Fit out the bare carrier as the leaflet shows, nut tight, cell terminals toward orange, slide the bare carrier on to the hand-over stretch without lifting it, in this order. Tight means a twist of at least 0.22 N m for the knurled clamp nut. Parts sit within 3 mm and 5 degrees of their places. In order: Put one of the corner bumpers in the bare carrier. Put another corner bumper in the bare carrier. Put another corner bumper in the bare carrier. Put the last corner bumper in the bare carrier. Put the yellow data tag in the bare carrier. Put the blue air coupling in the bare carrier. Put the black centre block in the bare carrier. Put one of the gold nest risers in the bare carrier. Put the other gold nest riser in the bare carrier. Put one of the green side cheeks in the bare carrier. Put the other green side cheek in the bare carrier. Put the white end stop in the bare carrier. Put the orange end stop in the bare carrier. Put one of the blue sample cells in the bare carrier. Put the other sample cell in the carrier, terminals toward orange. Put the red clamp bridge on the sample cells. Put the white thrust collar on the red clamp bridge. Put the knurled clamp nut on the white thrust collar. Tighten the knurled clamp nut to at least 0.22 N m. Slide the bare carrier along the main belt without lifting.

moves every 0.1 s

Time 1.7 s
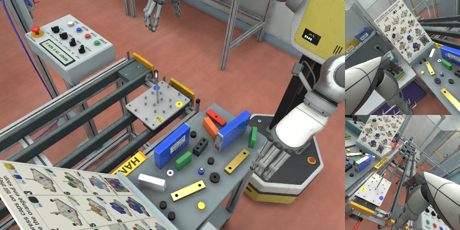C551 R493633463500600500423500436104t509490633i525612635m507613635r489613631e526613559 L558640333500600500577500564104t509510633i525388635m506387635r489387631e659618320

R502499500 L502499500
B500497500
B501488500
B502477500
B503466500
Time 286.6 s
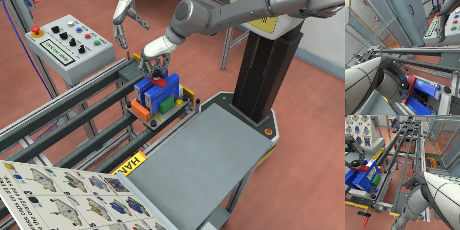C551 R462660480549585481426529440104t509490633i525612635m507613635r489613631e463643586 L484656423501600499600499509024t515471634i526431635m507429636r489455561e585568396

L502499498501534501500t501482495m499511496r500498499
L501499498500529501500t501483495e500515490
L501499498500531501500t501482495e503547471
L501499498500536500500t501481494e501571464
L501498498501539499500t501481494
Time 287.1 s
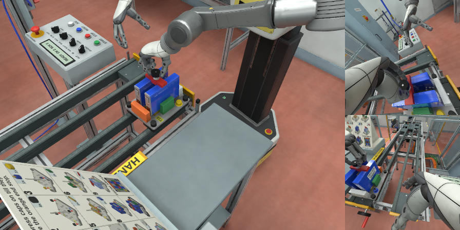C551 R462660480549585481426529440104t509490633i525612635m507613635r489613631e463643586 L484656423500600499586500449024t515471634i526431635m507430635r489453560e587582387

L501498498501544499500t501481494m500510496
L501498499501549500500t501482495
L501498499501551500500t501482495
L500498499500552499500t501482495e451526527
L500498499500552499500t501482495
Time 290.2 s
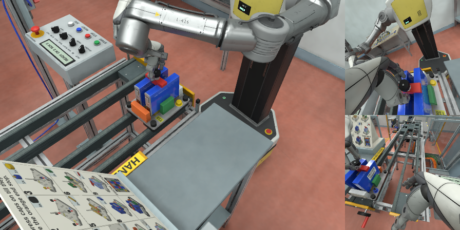C551 R462660480549585481426529440104t509490633i525612635m507613635r489613631e463643586 L484656423500600500470500405045t514480634i526419635m507418635r489455565e559605400

Lm500499500r500501506
Lr500501505
Lr500501504
L502499501r500501502
hold
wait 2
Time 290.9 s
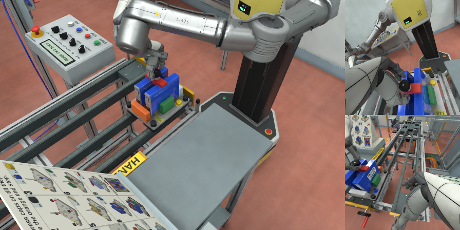C551 R462660480549585481426529440104t509490633i525612635m507613635r489613631e463643586 L484656423500600500470500405045t514480634i526418635m507418635r489457571e559605400

L502499501500498500500
L502499501500492500500
L502499500500475500500
L502499500500457501500e535492471
L503499499501448501500
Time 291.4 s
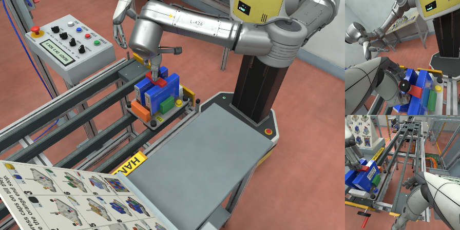C551 R462660480549585481426530440104t509490633i525612635m507613635r489613631e463643586 L484656423501600499515498401045t514480634i526418635m507418635r489457571e568603393

L504498499501447502500t500499500i500501500m500501500e545479474
L502498500501448502500t501496500i500504500m500505500e540469484
L501498501500450502500i500504500
L502499501500456502500t501496500i500505500m500505500
L502499501501463502500t500497500i500504500m500505500e510453514
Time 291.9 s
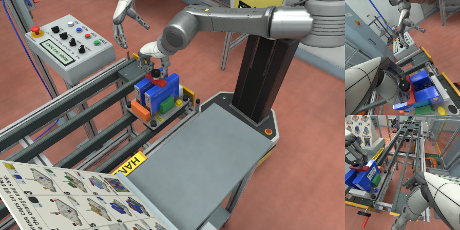C551 R462660480549585481426530440104t509490633i525612635m507613635r489613631e463643586 L484656423501600499586499450036t514476634i526423635m507424635r489457571e586585386

L502499501501466502500t500497500i500504500m500505500
L502498501500477501500t500497500i500504500m500505500e498468518
L503498501500491501500t500497500i500504500m500505500
L502499499500498501500t501497500i500504500m500505500
Lt501496500i500504500m500500499
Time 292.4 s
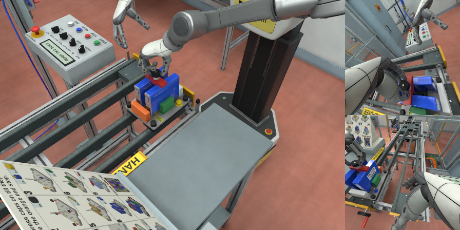C551 R462660480549585481426530440104t509490633i525612635m507613635r489613631e463643586 L484656423500600500597500475028t515473634i526429635m507429636r489457571e587571393

Lt500501500i500505500m500500499
Lt500495499i499502499m500505498
L501500500499509500500t501488497i499505498m499509497r500500497e498512494
L501500500499523500500t502481495i498508497m499511497e499536482
L502500500500531500500t501483496i499507498m499508498r500500497e498556475
